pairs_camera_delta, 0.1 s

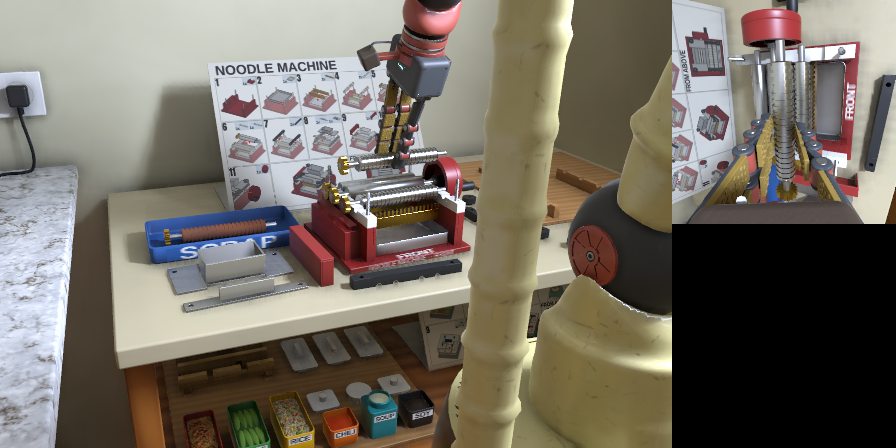R 94 -117 980, -15 73 67, 37 66 -65, 24. Camera 432, 0 -92 -38

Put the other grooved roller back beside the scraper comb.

position x=+12 y=+34 z=-14 rotation rx=+9.5 ry=-1.6 rz=+3.8 grip=-6
